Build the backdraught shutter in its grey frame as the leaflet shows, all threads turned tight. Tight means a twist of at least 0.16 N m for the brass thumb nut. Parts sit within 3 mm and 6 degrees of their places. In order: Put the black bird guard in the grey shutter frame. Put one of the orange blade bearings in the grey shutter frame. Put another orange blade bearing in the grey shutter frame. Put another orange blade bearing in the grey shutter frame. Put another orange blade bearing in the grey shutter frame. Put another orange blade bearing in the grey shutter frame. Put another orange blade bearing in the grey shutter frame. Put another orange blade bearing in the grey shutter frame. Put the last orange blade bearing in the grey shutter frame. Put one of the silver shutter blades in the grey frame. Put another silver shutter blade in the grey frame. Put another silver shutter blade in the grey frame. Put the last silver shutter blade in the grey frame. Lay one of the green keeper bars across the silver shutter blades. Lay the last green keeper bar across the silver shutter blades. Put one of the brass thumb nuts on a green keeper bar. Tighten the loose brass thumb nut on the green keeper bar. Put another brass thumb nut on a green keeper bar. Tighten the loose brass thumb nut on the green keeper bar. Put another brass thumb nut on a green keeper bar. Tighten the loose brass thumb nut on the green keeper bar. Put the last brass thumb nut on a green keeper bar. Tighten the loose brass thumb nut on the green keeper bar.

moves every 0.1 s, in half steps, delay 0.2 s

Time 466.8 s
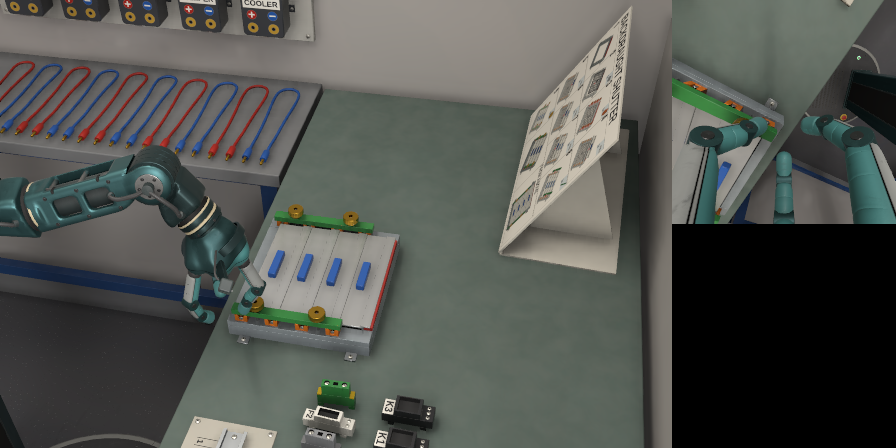C541 R447735475500600500403500524041t500473652i526515653m475515652e365685477

R520500514t500497501
R514498505t500496501
Rt500496501
hold
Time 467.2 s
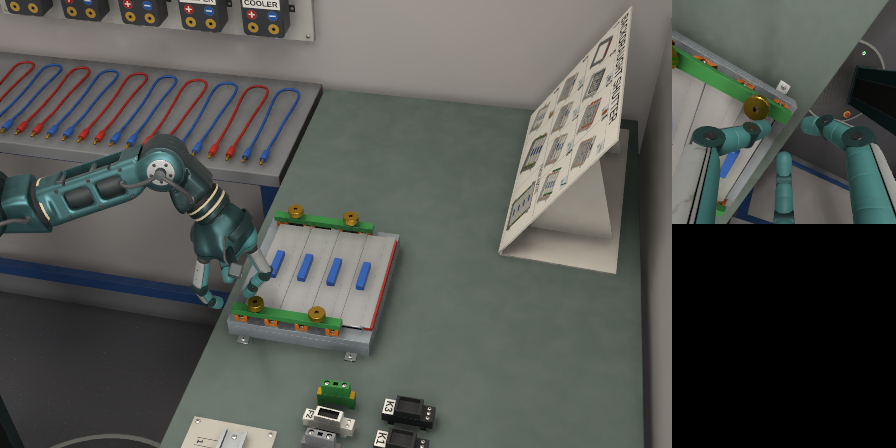C541 R451735482500600500403500523040t500474651i526515653m475515652e368685476

R500500500t500496501
R504500498
R512502494t500497501
R518500488t500497501
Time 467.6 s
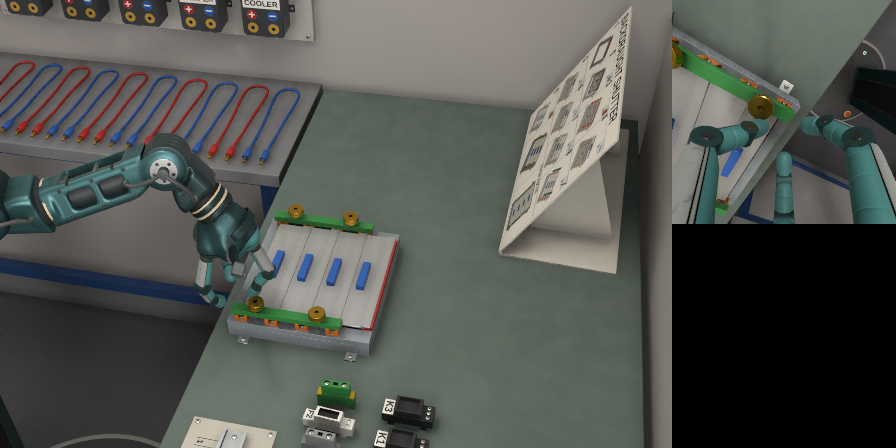C541 R451734482500600500403500523042t500472652i526515653m475515652e369685476

R518500481t500497501
R513500472t500496501
R501502464t500496501
R490502463
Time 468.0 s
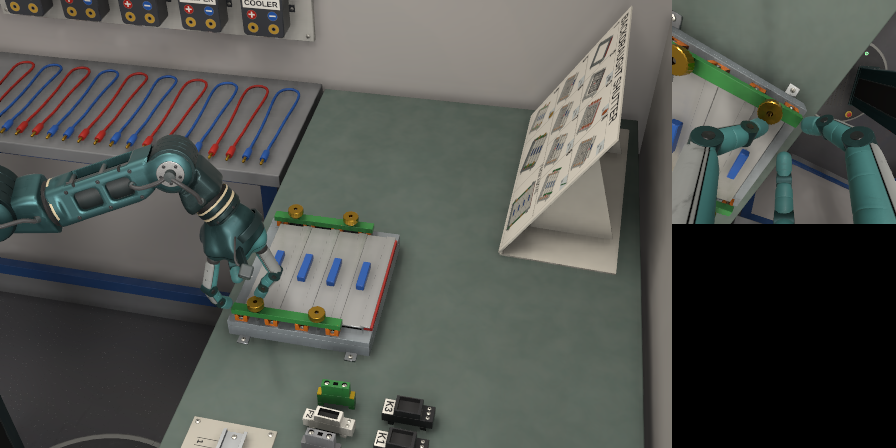C541 R454734481500600501403500522042t500471652i526515653m475515652e372685477

R478502469t500503499
R472500480t500506499
R469500495t500507498
R473502507t500509498
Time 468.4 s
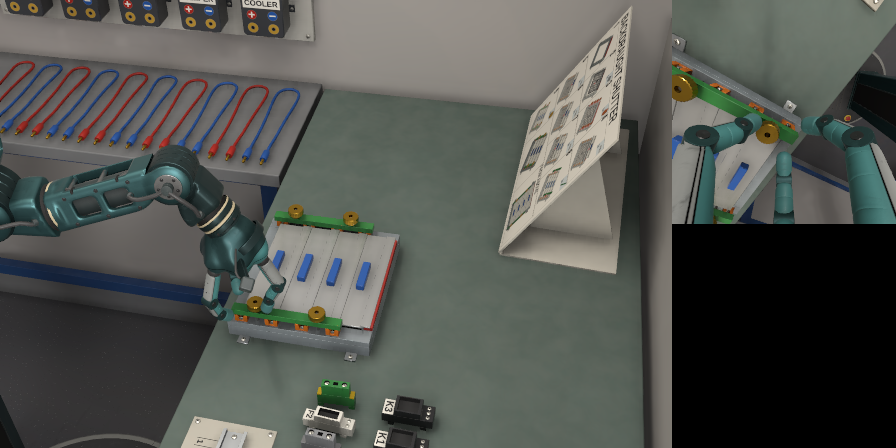C541 R454735474501600501403500523047t500464654i526515653m475515652e370685477

R477502518t500510498
R484500530t500510498
R495500538t500507498
R508500540
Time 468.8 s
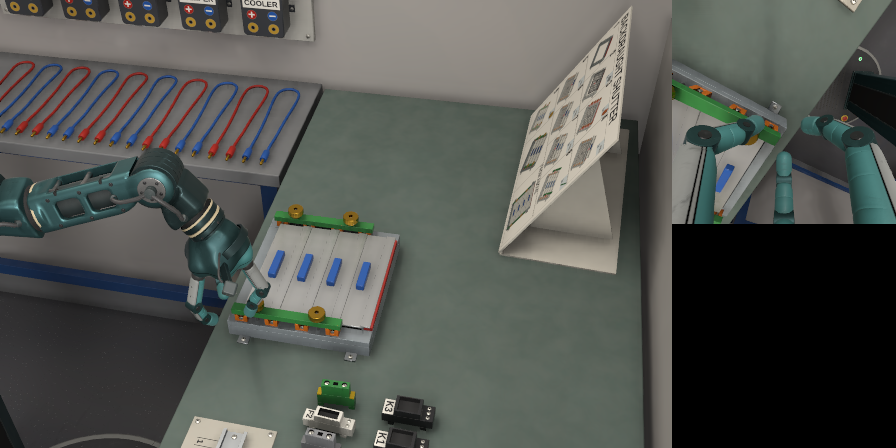C541 R448735473500600500403500524044t500468653i526515653m475515652e366685477

R516502529t500499500
R520500517t500496501
R522500504t500496501
R522500494t500496501
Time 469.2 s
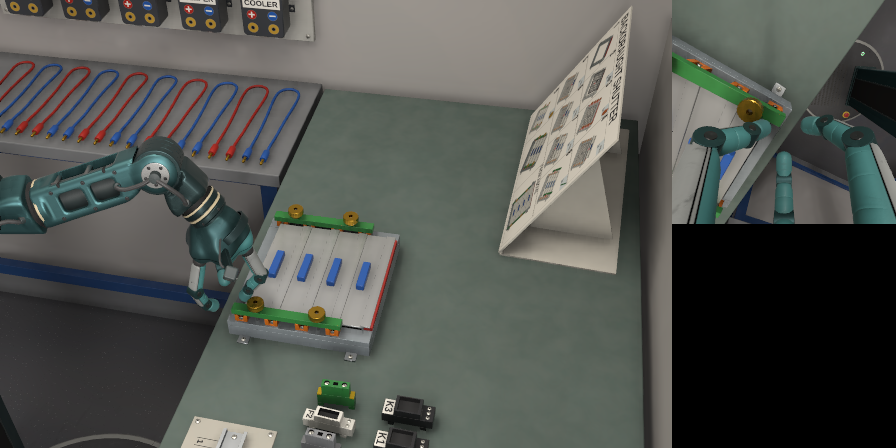C541 R449735481500600500403500523040t500475651i526515653m475515652e367685476

R520500482
R517500473t500493502
R506502465t500493502
R495502459
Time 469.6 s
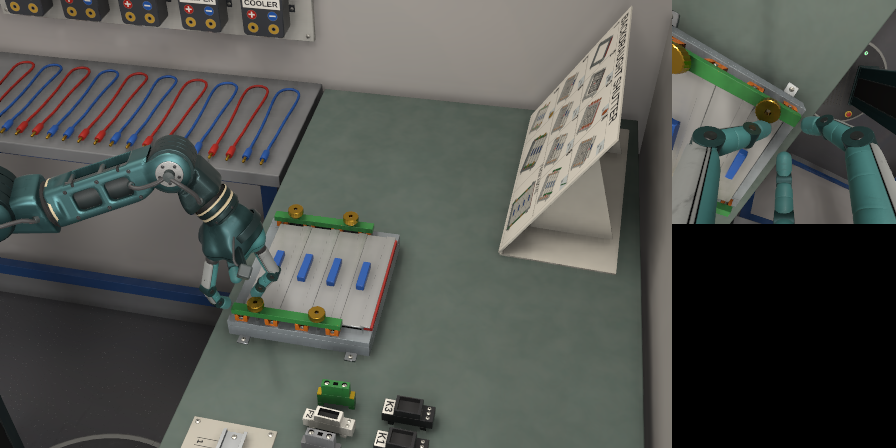C541 R453735481500600501403500522040t500474651i526515653m475515652e371685477

R480502463
R473500476t500503499
R469500492t500505499
R471502506t500507499
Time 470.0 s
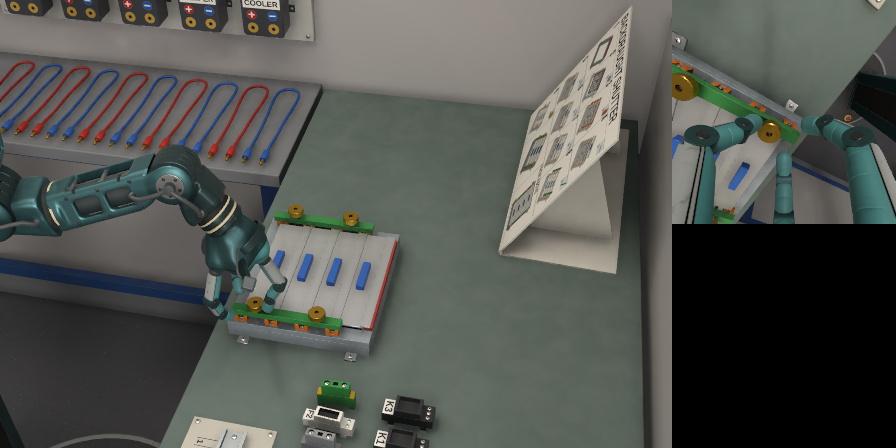C541 R454735474500600501403500523047t500464654i526515653m475515652e371685477

R476502517t500508498
R483502527t500509498
R493502537t500508498
R504500542
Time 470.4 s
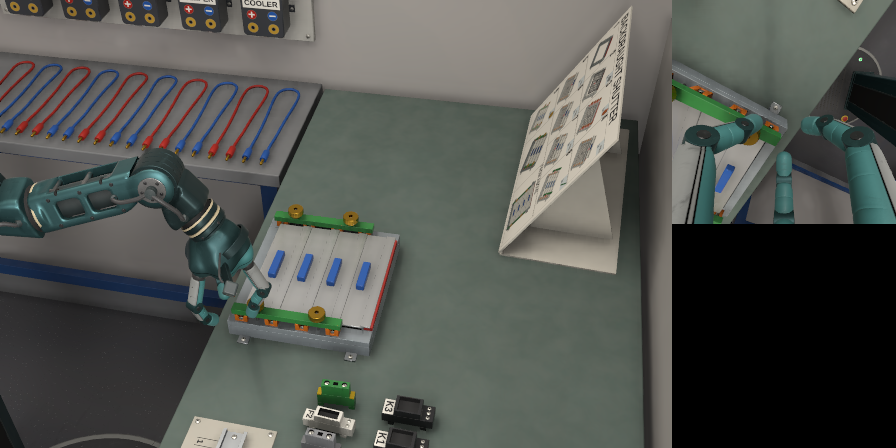C541 R449735473500600500403500524045t500466654i526515653m475515652e366685477

R514500535
R521502522t500498501
R524500507t500496501
R523498495
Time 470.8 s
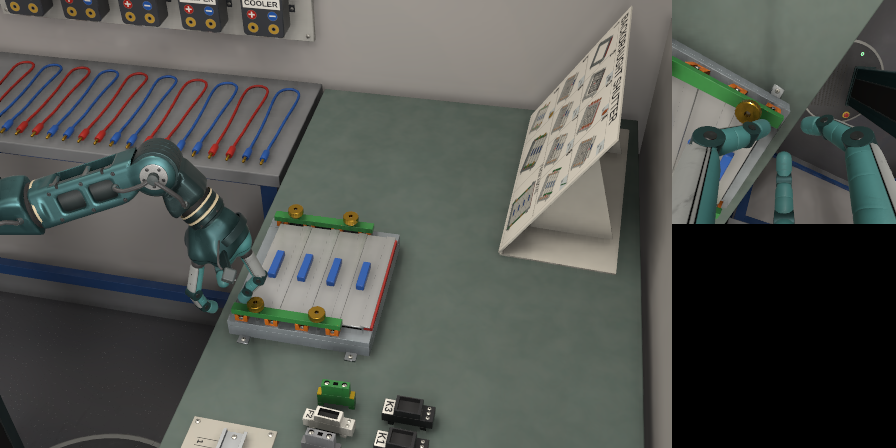C541 R449735480500600500403500523040t500474651i526515653m475515652e366685476

R519500484
R515500476t500495501
R508500469t500495501
R496502460
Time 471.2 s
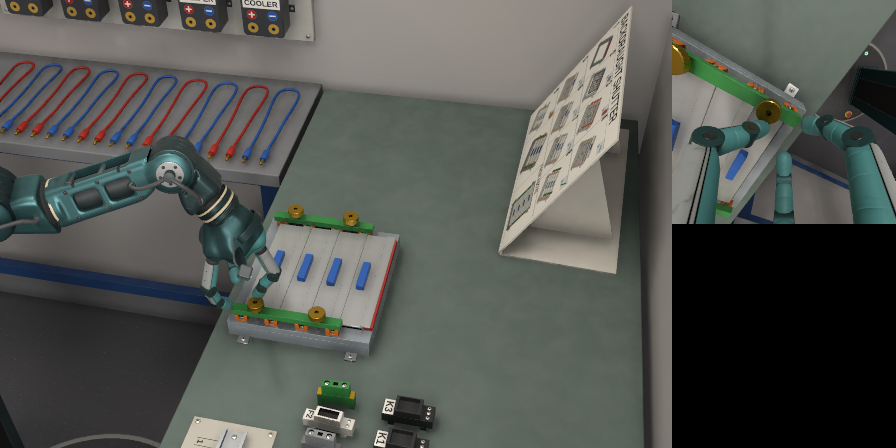C541 R453735481500600501403500522041t500473652i526515653m475515652e371685477

R484502461
R477498471t500504499
R481486482t500506499
R496478492t500507499
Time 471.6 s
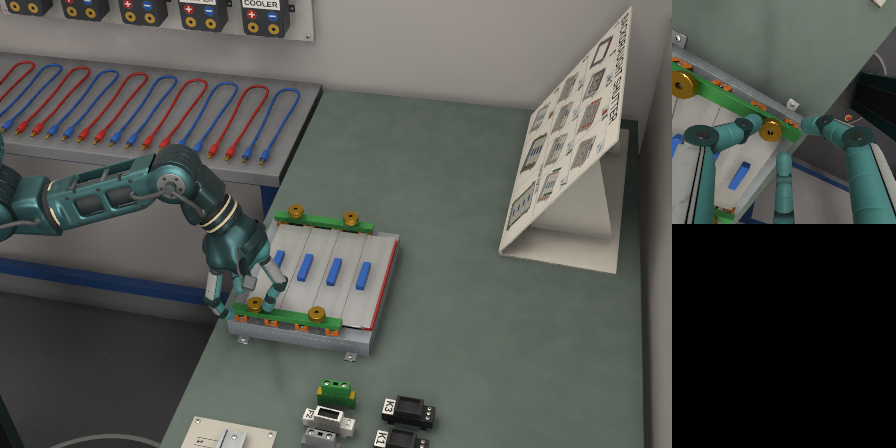C541 R454735475500600501403500522047t500464654i526515653m475515652e371685477

R526484509
R548500519t500501500
R536520516
R514530505
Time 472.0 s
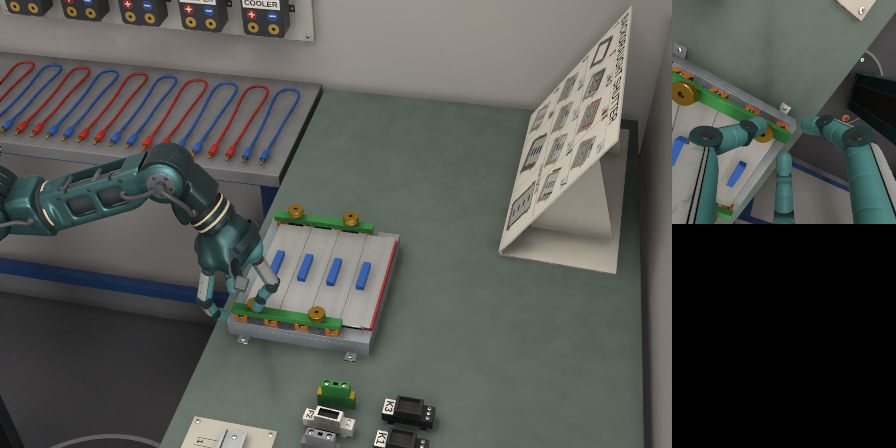C541 R454732473500600500403500523042t500471653i526515653m475515652e372685477

R498520499
R496506499
hold
hold
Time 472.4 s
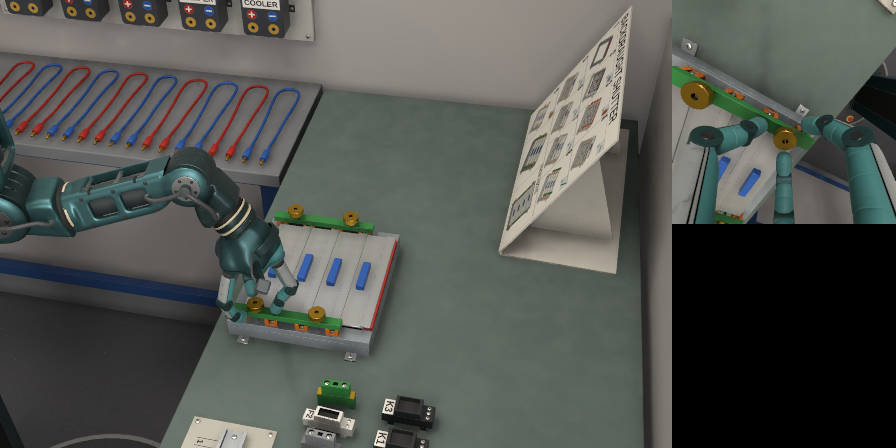C541 R459736475500600500403500523042t500471653i526515653m475515652e376686477

R487496505
R471490506500502500500
R471492496
R474496484
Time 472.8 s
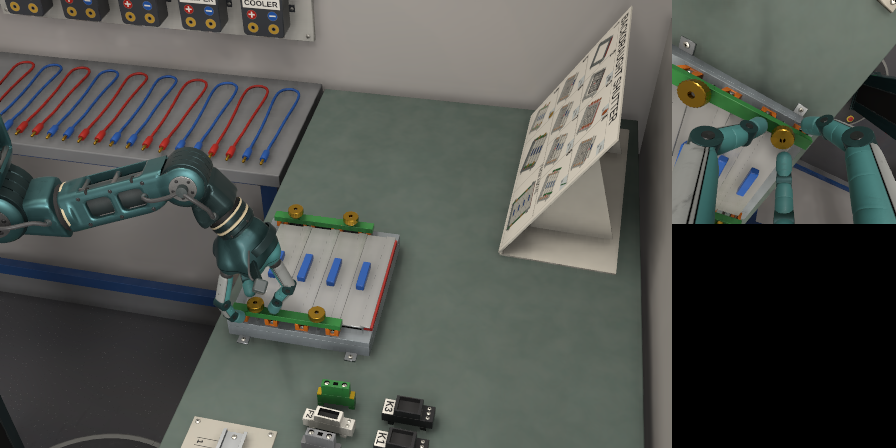C541 R458736476500600500403500523043t500471653i526515653m475515652e375686477

R474500484499500502500
R471502492t500507498
R470502503t500509497
R472500515t500510497
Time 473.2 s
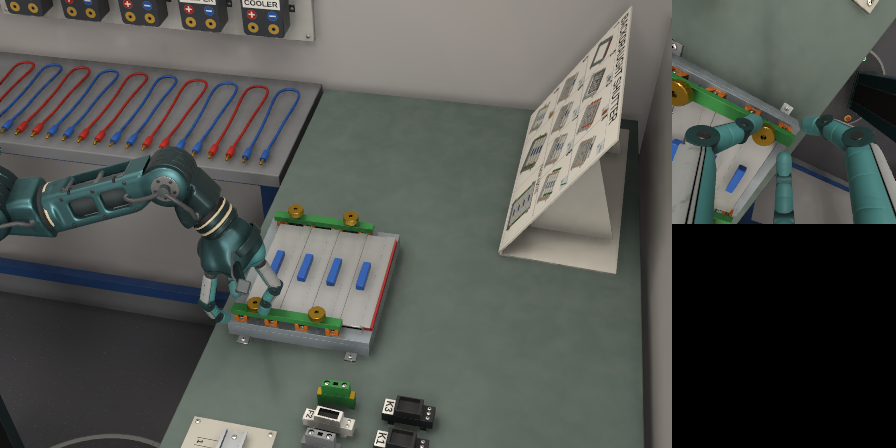C541 R453735473501600500403501524047t500464654i526515653m475515652e370685477

R482500529t500510497
R492500536
R503502544t500507498
R513498551
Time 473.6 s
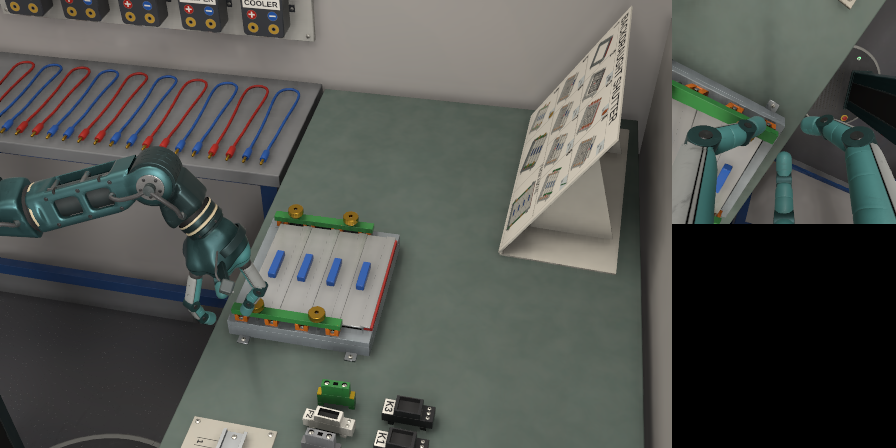C541 R448735474500600498403500525044t500469653i526515653m475515652e365685477

R513488554
R518476547
R543484499t500499501
R569498459t500496501
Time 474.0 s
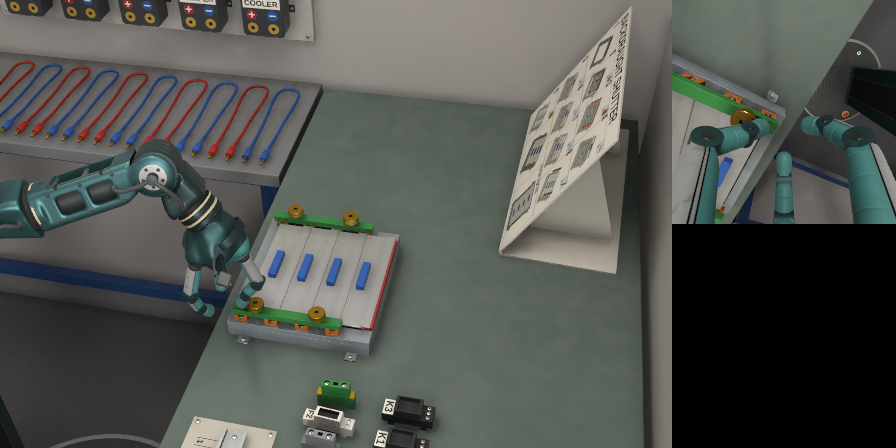C541 R448734479500600500404500526040t500475651i526515653m475515652e367685476

R554516455t500495501
R523530475t500496501
R503522492
R498506503
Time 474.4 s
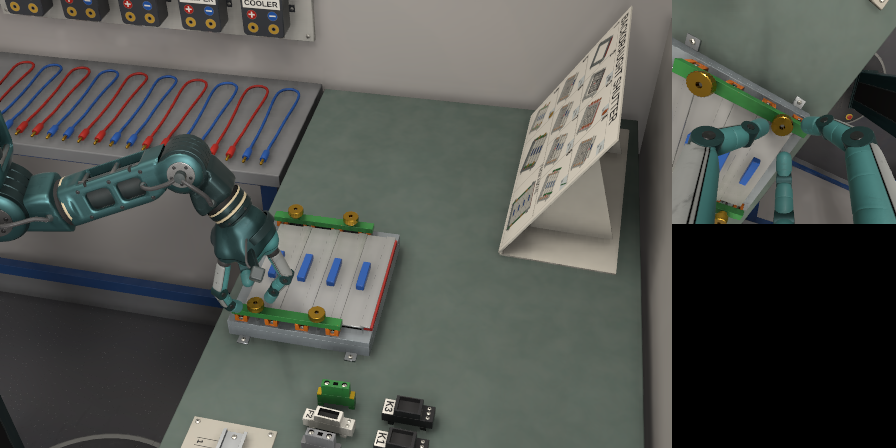C541 R459733476500600500403500524042t500472652i526515653m475515652e376686477

R497500508
hold
Rt500503500i497498500m502499500
Rt500508500i492495500m507496500
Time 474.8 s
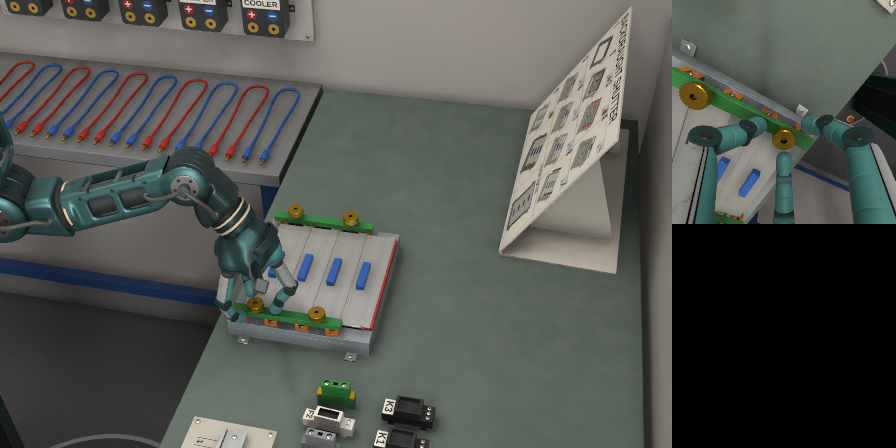C541 R459736475500600500403500524043t500470652i526515653m475515652e376686477

Rt500512500i489494500m510494500
Rt500512500i489493499m510494500
Ri494497499m509495500
Rt500501499i498499499m501499499
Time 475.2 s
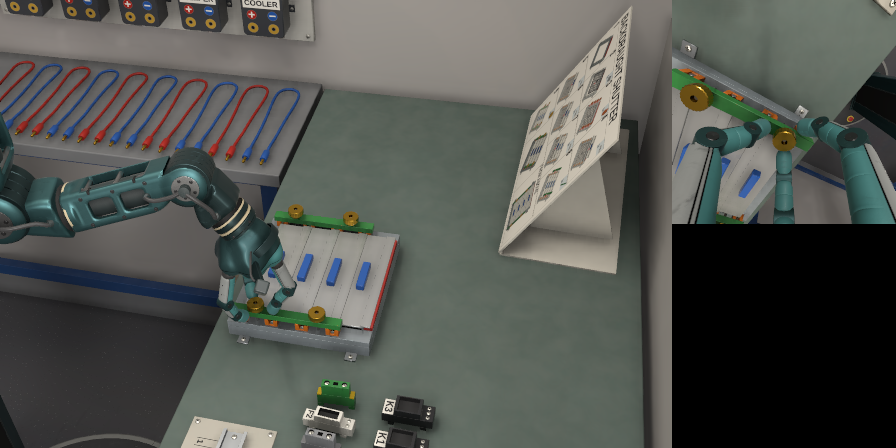C541 R459736475500600500403500524030t500477653i520512653m479512653e376686477

Rt500515492i480488488m518489489
Rt500529482i464479471m534480472
Rt500531480i462478467m537479468
Rt500528482i465479470m535480471
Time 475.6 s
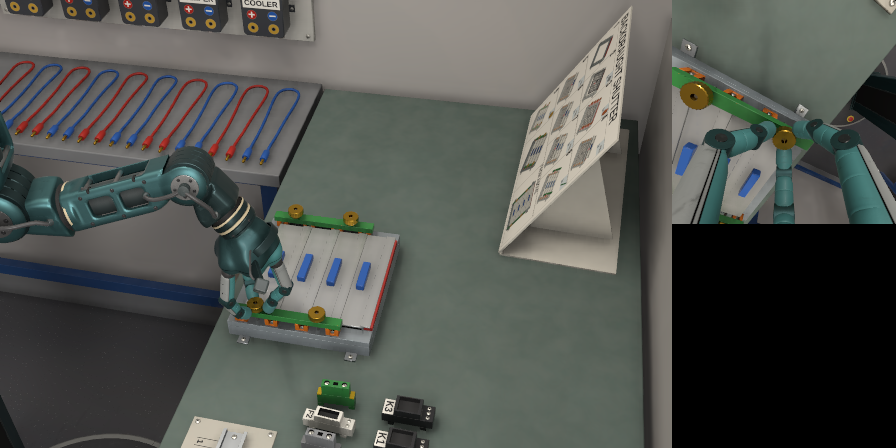C541 R459736475500600500403500524021t500482652i516509653m483510653e376686477

Rt500531479i462478466m538478467
Rt500534475i459476460m541476461
Rt500535474i457475457m542476459
R500498500500508500500
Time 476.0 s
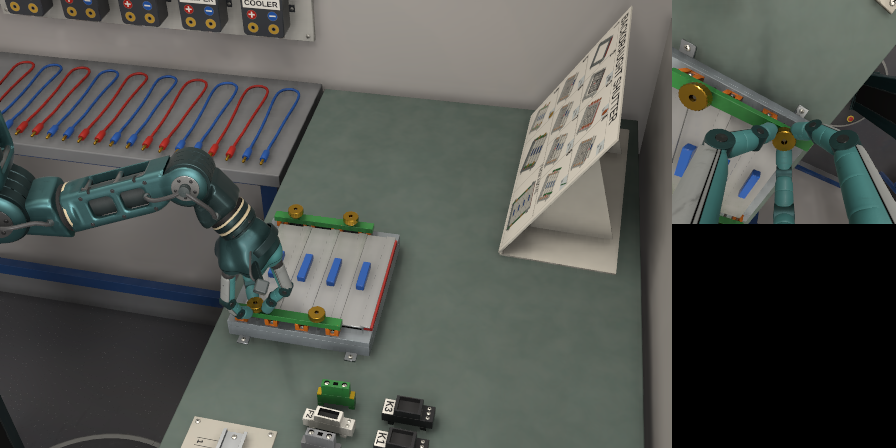C541 R459736475500600500403500524018t500483651i515509652m484509652e376686477

R499498502500516500500
R499498502500526500500
R499498502500534500500
R499498502500538500500
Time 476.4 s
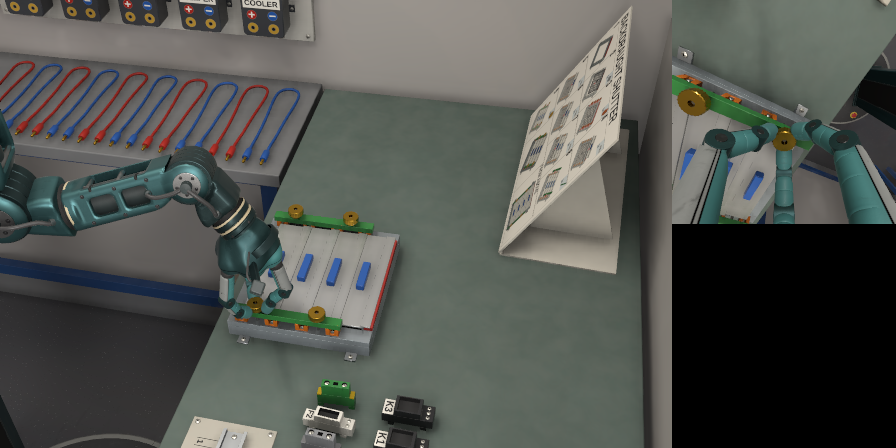C541 R459736475500600500405500532018t500484651i515509652m484509652e377686477

R499498502501540498500
R499498502501542498500
R496498502500542500500t500533477
R495498504500542500500
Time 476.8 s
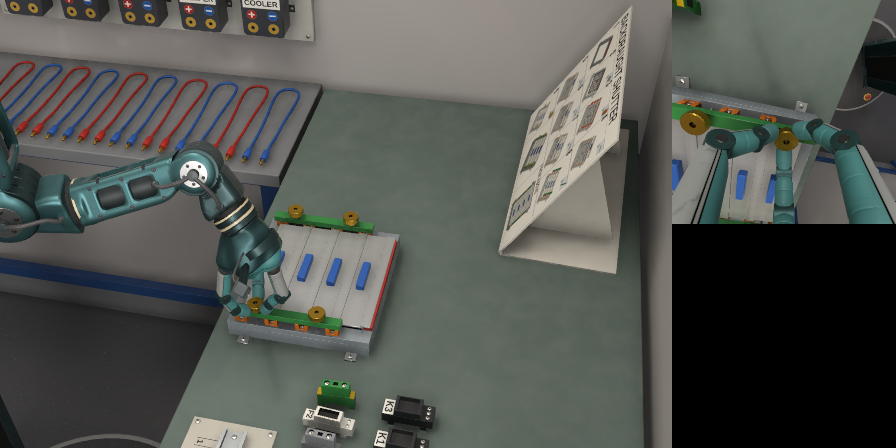C541 R460736475500600500417500556018t500486650i516509652m484509652e379686478

R497498508500542500500t500530479m544475458
R499498509500542500500
R499498509500544500500
R500500507500544500500t500532478i457476457m545475456
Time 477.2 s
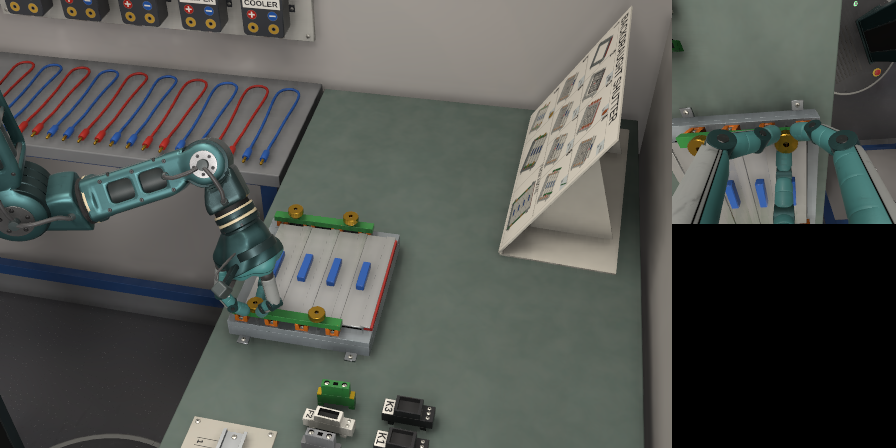C541 R459736474500600500436500577018t500486650i515508652m482510652e382685478

R499500504500542500500
R504498505501542498500t500534476i459478459m545475457
R507498505501544498500i461479461m545475457
R508498506500542500500i461479462
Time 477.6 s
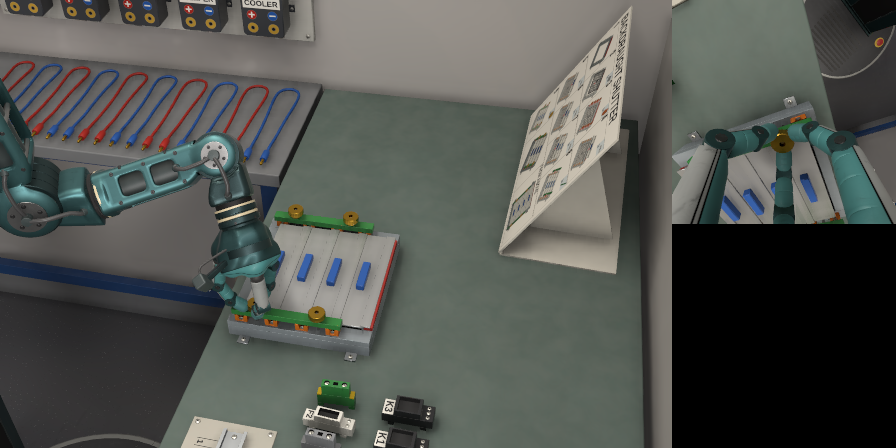C541 R458736475500600500460500592017t500484651i512507651m482511652e386685479

R507498507500540500500t500532477i460479461m546474456
R505498506500532500500i459479460m546474456
R504498505500524500500i458478460m546474455
R505498503501514498500i459479460m545474455
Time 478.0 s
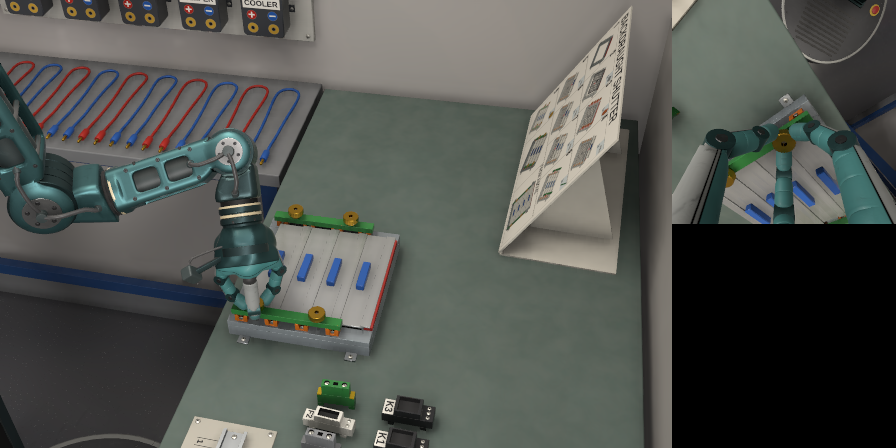C541 R458736475500600500487500599018t500484651i513508651m482510652e391684480

Ri461480462m546474456
Ri461480462m546474456
Rt499534476i461481462
R509498501500504500500t499534476i461481462
R509498501500510500500t499534476i461481462
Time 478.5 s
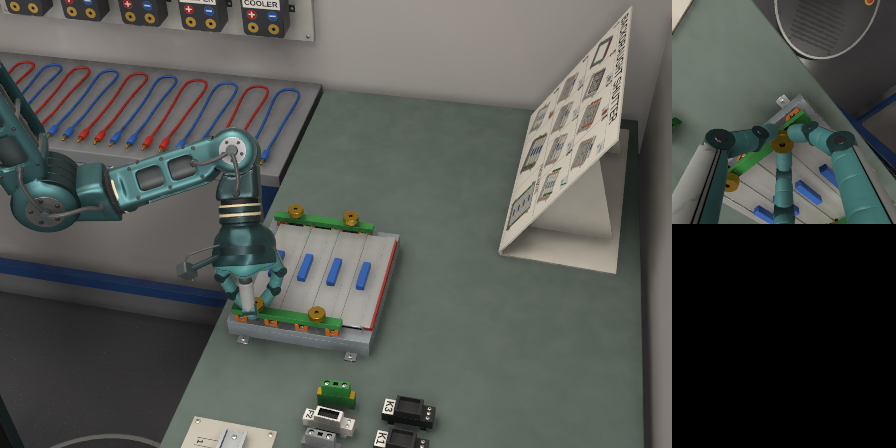C541 R458736475500600500494500600017t500484651i511507651m482511652e392684480

R509498501500516500500t499533476i461481462
R509498501501518498500t499533476i461481462
R509498501500518497500t499533476i461481463m545474455
Rt499534476i461482463
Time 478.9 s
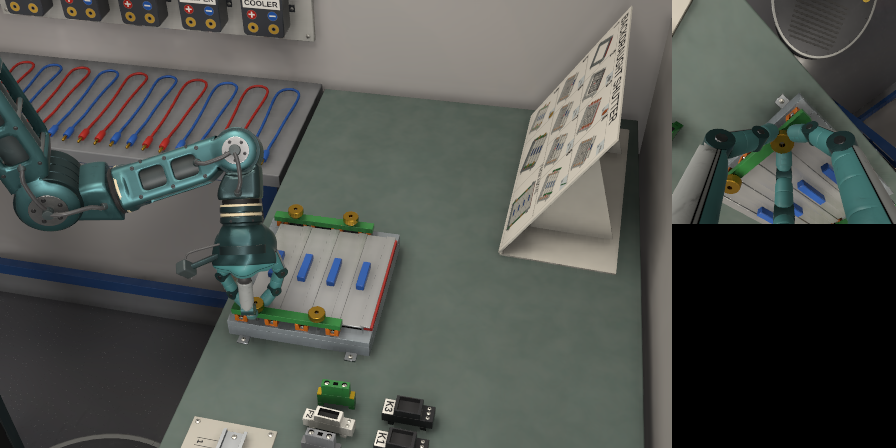C541 R458736475499600500499500600017t500484651i511507651m482511652e394684481

R510498500500506500500t499534476i461482464m545473455
Rt499534476i462482464m545473455
Rt499534477i462482465m545473455
Rt499527483i469485475m538477469
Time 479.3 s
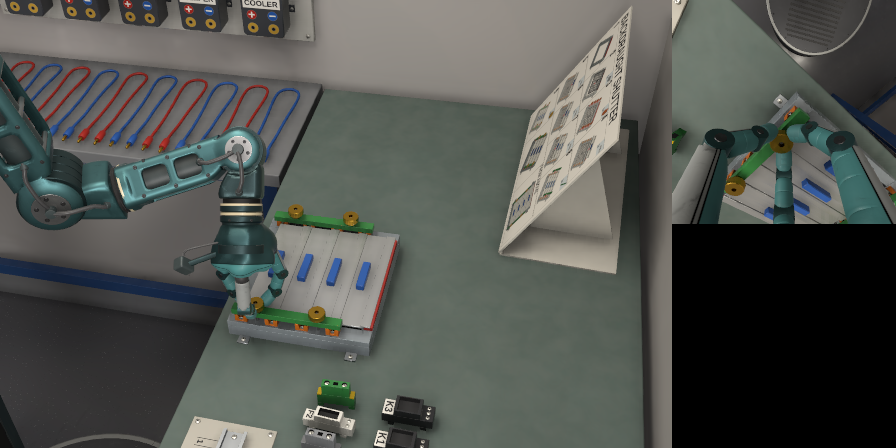C541 R458736475500600500506500600017t500484651i511506650m482511652e395683481

Rt500510496i488495494m515491493
Rt500499500i500500501m500500501
Rt500499500i501500500m499500500
Rt500499499i501500499m499501499
Rt500499499i500500498m498501499
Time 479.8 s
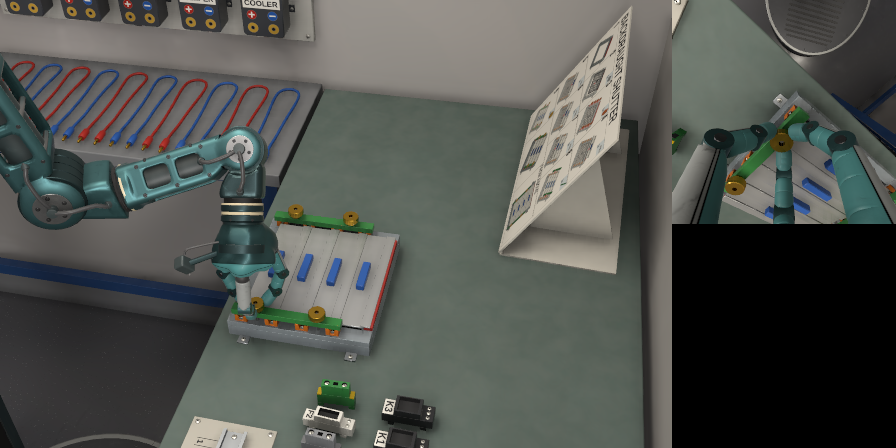C541 R458736475500600500506500600021t500481652i513508652m481511653e395683481

Rt500495500i504502499m495503500
Rt500486501i512507500m491505500
R502500501t500482501i520511500m487507500
Rt500486501m490505500
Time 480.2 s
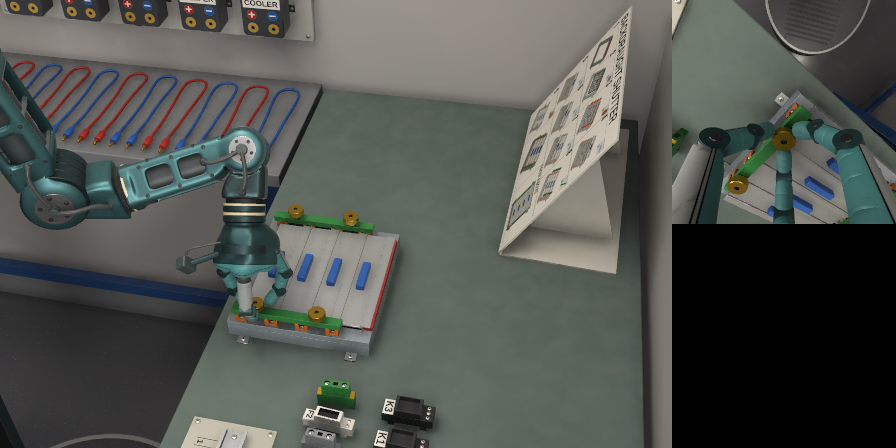C541 R459736475500600500507500600029t500478651i518510652m478513653e395683481

Ri509505500
hold
Ri499499501
hold
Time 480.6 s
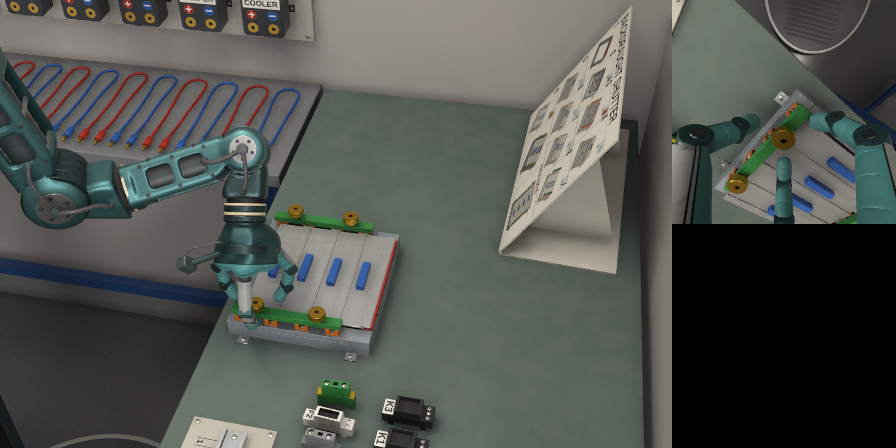C541 R459736475500600500507500600061t500462653i534520652m467519653e395683481

R500496500
R500480500500498500500
R500460500500494500500
R500444500500482500500
R500440500500470500500
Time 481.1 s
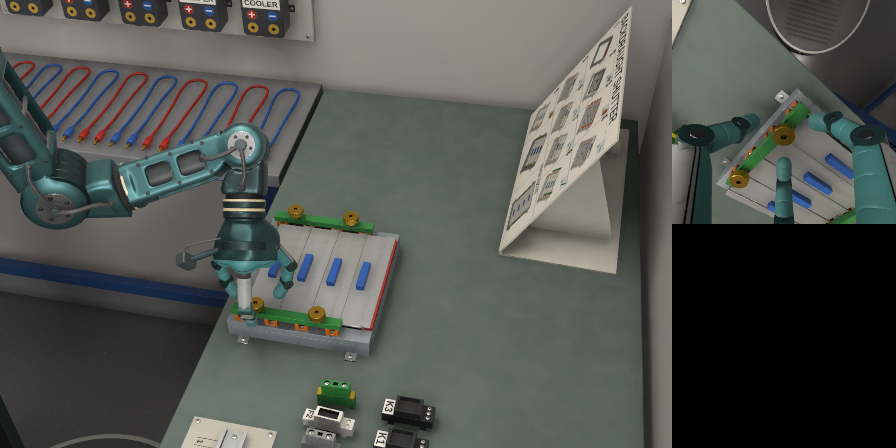C541 R459733475500600500506500600060t500462653i533519653m467519653e395683481

R500454500500464500500
R500472500500462500500
R500480500500462500500
R500480500500462500500
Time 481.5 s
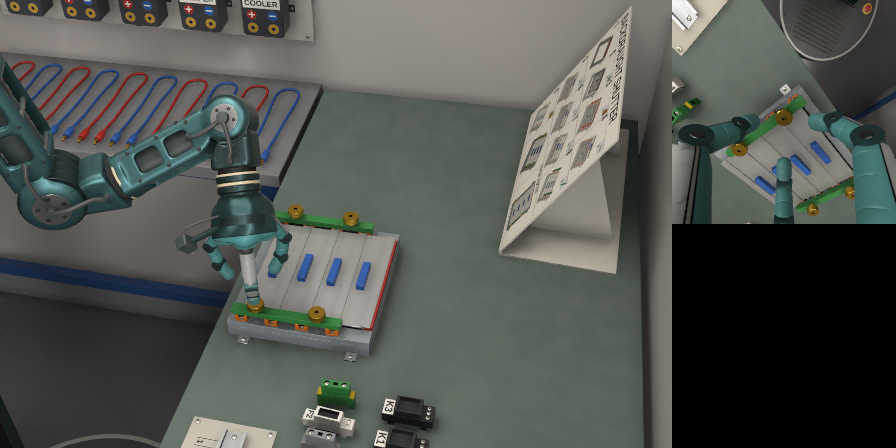C541 R459722475500600500484500599060t500462653i533519653m467519653e394683481

R500480500500462500500
R500482500500464500500
R500482500500464500500
R500480500500464500500
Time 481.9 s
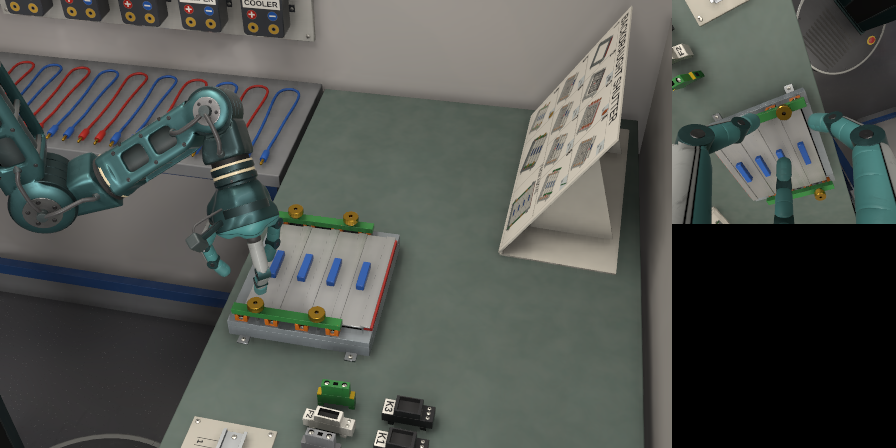C541 R459718475500600500456500590060t500462653i533519653m467519653e391684480

R500480500500464500500
R500484500500466500500
R500488500500472500500
R500490500501482498500
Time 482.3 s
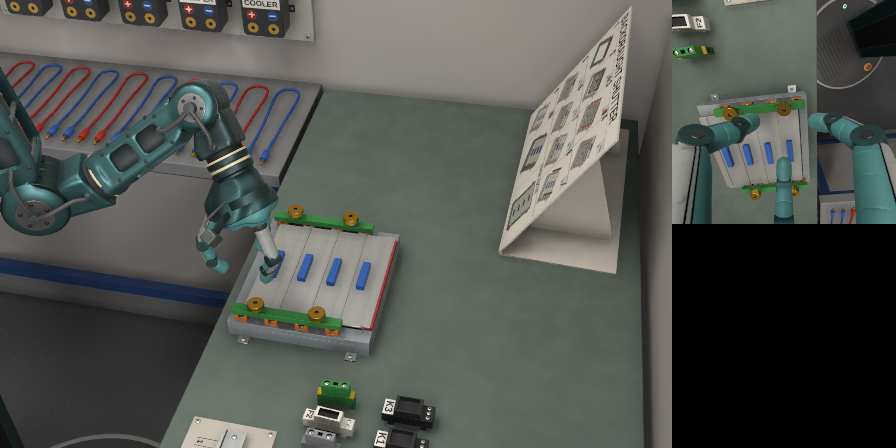C541 R459714475500600500433500575060t500462653i533519653m467519653e389684479

R500494500501492498500
R500498500
hold
R500500500500500500500
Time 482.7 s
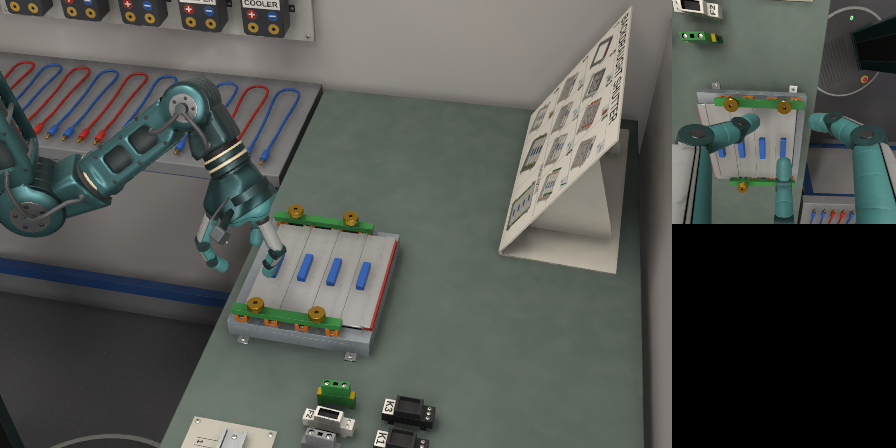C541 R459712475500600500425500566060t500462653i533519653m467519653e388685479

hold
hold
hold
hold
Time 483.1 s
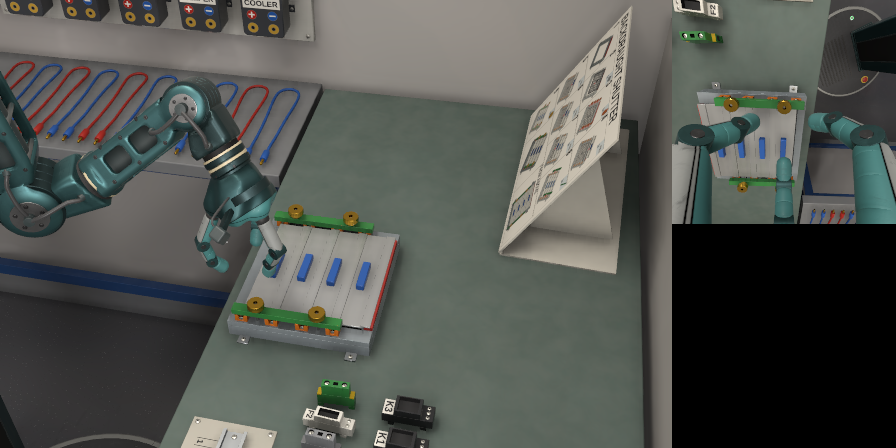C541 R459712475500600500425500566060t500462653i533519653m467519653e387685479

hold
hold
hold
hold
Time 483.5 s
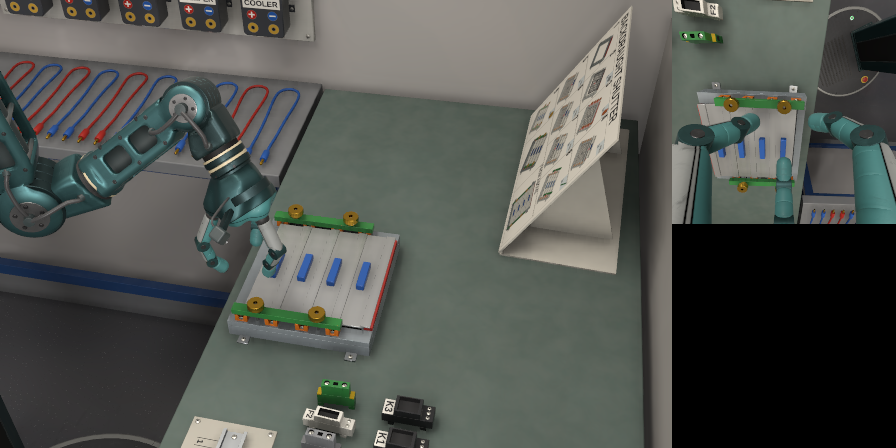C541 R459712475501600500425500566060t500462653i533519653m467519653e387685479

done
